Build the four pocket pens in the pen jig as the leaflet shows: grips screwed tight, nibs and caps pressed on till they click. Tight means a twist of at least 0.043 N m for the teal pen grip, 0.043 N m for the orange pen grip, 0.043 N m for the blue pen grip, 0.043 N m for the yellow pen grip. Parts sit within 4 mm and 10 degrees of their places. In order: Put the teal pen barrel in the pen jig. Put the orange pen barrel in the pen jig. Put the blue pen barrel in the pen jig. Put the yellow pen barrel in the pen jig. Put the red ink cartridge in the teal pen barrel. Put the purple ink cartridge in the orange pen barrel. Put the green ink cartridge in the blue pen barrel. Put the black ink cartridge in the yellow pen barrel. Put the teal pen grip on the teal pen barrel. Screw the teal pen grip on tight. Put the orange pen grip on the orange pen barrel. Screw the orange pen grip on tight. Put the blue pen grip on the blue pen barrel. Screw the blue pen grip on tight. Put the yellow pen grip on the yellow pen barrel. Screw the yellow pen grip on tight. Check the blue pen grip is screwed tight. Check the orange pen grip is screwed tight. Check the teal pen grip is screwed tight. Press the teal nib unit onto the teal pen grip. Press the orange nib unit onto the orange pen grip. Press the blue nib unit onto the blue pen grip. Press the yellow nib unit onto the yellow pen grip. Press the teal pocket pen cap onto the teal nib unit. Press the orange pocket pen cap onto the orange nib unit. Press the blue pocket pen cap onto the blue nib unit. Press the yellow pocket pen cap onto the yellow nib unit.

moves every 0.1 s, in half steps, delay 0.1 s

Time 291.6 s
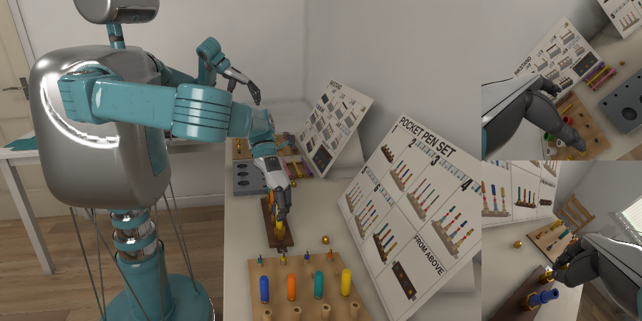C524 R515604404501600492507492401002t516539623i523549623m506562627e481530376 L494566532500600500400500497096t515512623i521394624m504394625e449563585

R495500497m499482491
hold
hold
hold
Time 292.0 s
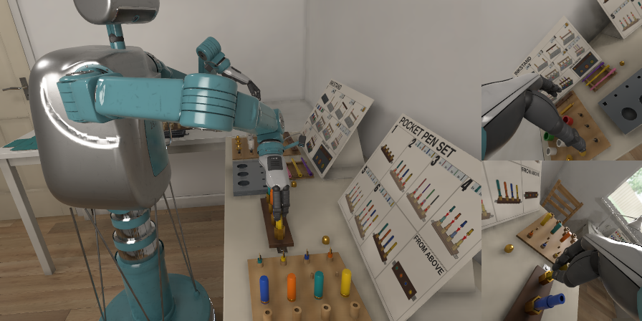C524 R515603404500600492497492400002t515539624i523549624m505561627e482529377 L494566532500600500400500497096t515512623i521394624m504394625e449563585

hold
hold
hold
hold
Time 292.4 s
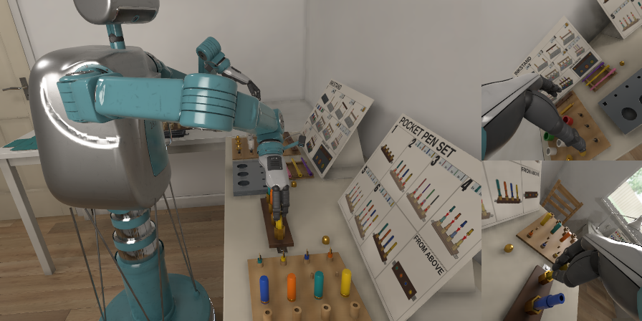C524 R515603404500600492497492400001t515539624i523549624m505561627e482529377 L494566532500600500400500497096t515512623i521394624m504394625e449563585

R500500500500500500500
hold
R498500499i500503500m501485492
hold
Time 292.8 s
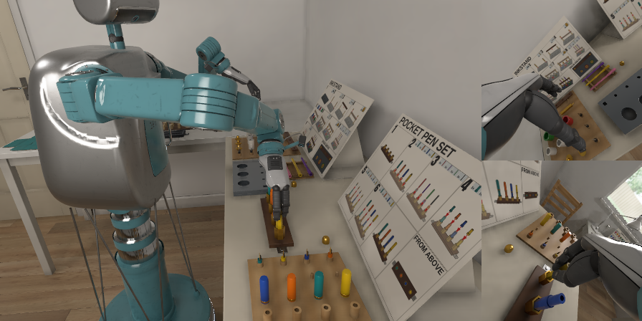C524 R515603404500600491497491400002t515539624i523550624m505561627e482529377 L494566532500600500400500497096t515512623i521394624m504394625e449563585

R500500500500500500500
hold
hold
hold
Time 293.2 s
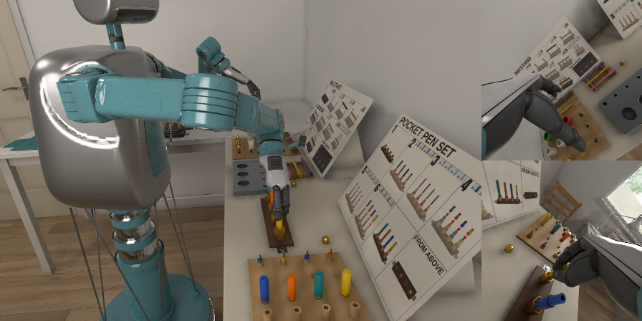C524 R515604404500600491497491400003t515539624i523551623m506563627e482530378 L494566532500600500400500497096t515512623i521394624m504394625e449563585

Rt501512495i500502501m499484493
Rt500506498i500500501m500493497
Rt500499500i500499499m500501500
Ri500500499
Rt501499500i500502500m500501500
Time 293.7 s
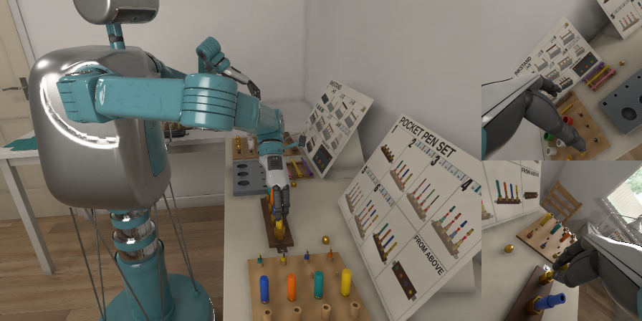C524 R515603404500600491497491400005t514537624i523551623m507564627e482529378 L494566532500600500400500497096t515512623i521394624m504394625e449563585

Rt501498500i500503500m500502500
Rt500496500i500505500m500503499
Rt500492500i501512501m500505498
Ri501514502m500502499
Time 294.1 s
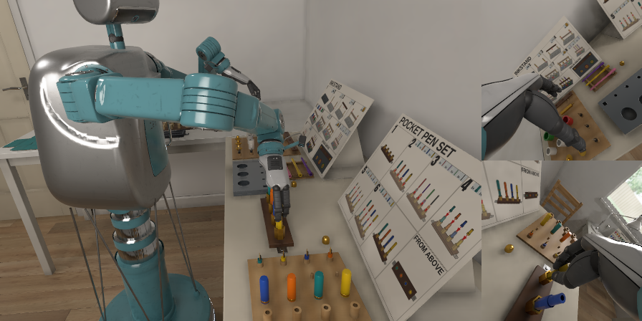C524 R515603404500600491497491400012t515534624i523555623m507567626e482529377 L494566532500600500400500497096t515512623i521394624m504394625e449563585

Ri500513502m500499499
Ri500504501m500497500
Rt500499501i500499501
Ri500497500
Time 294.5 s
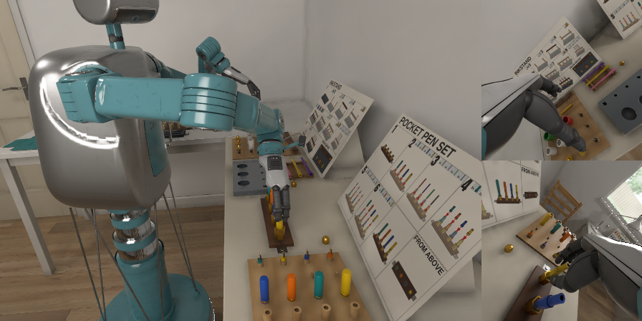C524 R515603404500600491497491400024t515529624i524568625m507567625e482529377 L494566532500600500400500497096t515512623i521394624m504394625e449563585

hold
hold
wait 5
R497492498502474501500e494470487
R495482497502446501500e485454473
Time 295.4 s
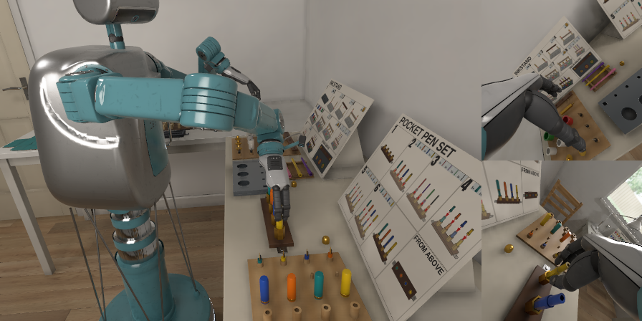C524 R515603404500600491499491400023t515528625i524565625m507566626e481527377 L494566532500600500400500497096t515512623i521394624m504394625e449563585

R495470497502436501500e480456467
R497466498500438500500e472466456
R498462499500438500500e466474451
R497462501500438500500e461478448
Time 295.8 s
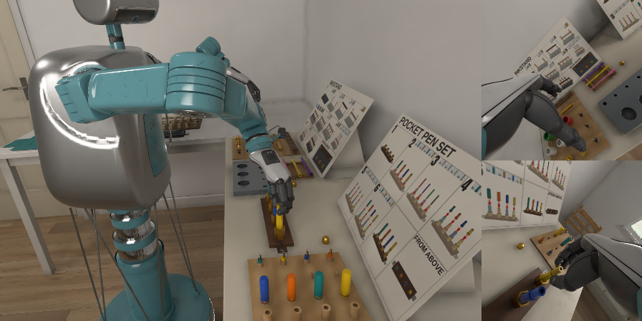C524 R514597403503600493545492411023t515528625i524565625m507566626e476519368 L494566532500600500400500497096t515512623i521394624m504394625e449563585

R498468508500438500500
R498478515502438501500
R497488529502436501500
R497492537500436500500
